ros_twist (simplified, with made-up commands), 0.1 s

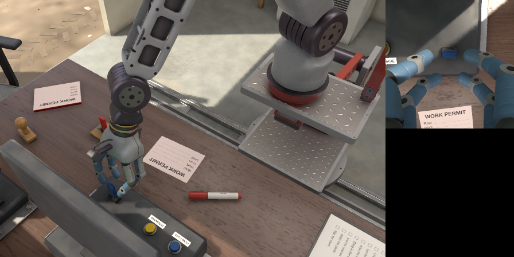R 854 -183 111, 31 -2 -95, 1 -100 2, 39, tips 19 -29 146, 18 26 146, -18 19 146, -18 -20 146. Camera 1105 219 802, -53 -39 -75, -59 80 0

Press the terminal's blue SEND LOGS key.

twist: {linear: {x: -0.031, y: -0.005, z: 0.110}, angular: {x: 0.00, y: 0.00, z: 0.00}}
gripper: {position: 0.039}
thumb: {thumb_x: 0.000, thumb_y: 0.000, thumb_z: 0.000}
index: {index_x: 0.000, index_y: 0.000, index_z: 0.000}
middle: {middle_x: 0.000, middle_y: 0.000, middle_z: 0.000}
ring: {ring_x: 0.000, ring_y: 0.000, ring_z: 0.000}
